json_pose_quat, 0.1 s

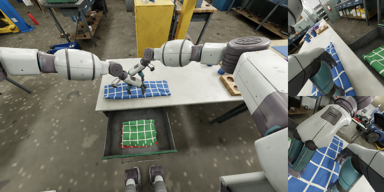R 731 9 840, 0 -1 -100, 0 100 -1, 80, tips 21 8 153, 30 108 155, 6 108 154. L 616 13 839, 0 0 -100, 0 100 0, 80, tips 21 -8 153, 29 -108 155, 6 -108 155. Base. Camera 178 -6 1444, 55 -5 -84, -9 -100 0
{"right": {"position": [0.731, 0.009, 0.840], "rotation": [0.001, -0.001, 1.000, -0.004], "gripper": 0.080, "thumb": [0.021, 0.008, 0.153], "index": [0.030, 0.108, 0.155], "middle": [0.006, 0.108, 0.154]}, "left": {"position": [0.616, 0.013, 0.839], "rotation": [0.000, -0.001, 1.000, 0.001], "gripper": 0.080, "thumb": [0.021, -0.008, 0.153], "index": [0.029, -0.108, 0.155], "middle": [0.006, -0.108, 0.155]}, "base": [0.000, 0.000, 0.000]}

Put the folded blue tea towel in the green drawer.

{"right": {"position": [0.730, 0.009, 0.827], "rotation": [0.001, -0.010, 1.000, -0.004], "middle": [0.005, 0.108, 0.154]}, "left": {"position": [0.617, 0.013, 0.826], "rotation": [0.003, -0.009, 1.000, 0.001], "gripper": 0.081, "thumb": [0.021, -0.007, 0.153], "index": [0.030, -0.108, 0.155]}}
